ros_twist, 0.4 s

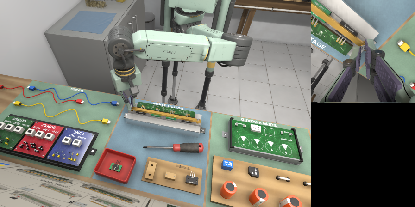R 690 -81 79, 0 0 -100, 72 -69 0, 7. Camera 1102 182 622, -61 -24 -75, -36 93 -1

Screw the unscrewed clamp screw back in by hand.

twist: {linear: {x: -0.004, y: 0.013, z: 0.000}, angular: {x: 0.00, y: -0.01, z: -2.09}}
gripper: {position: 0.000}
